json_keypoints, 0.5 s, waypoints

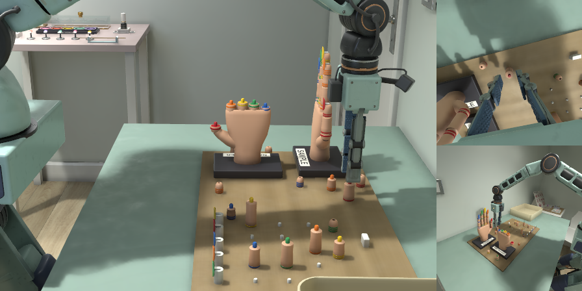R 624 197 78, 0 0 -100, 7 -100 0, 34. Base. Camera 456 -952 546, -6 93 -35, 100 7 0
{"arm": {"points": [624.3, 196.9, 197.5, 622.1, 224.3, 77.6, 626.0, 170.1, 77.4]}, "base": [0.0, 0.0, 0.000]}

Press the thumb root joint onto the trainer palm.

{"arm": {"points": [624.1, 196.7, 160.0, 622.0, 224.2, 40.1, 626.0, 170.1, 39.9]}, "base": [0.0, -0.1, 0.000]}
